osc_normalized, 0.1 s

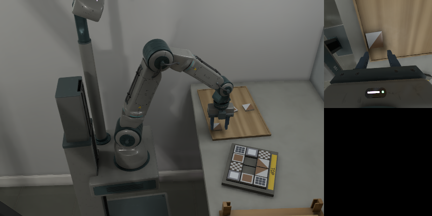R 474 52 46, 0 -1 -100, 100 -10 0, 54. Base. Camera 82 -1134 1096, 9 79 -61, 99 -13 -3

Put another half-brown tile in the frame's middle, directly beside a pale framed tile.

[-0.001, 0.049, -0.004, 0.006, 0.004, 0.015, 0.01, 0.000, 0.000, 0.000]
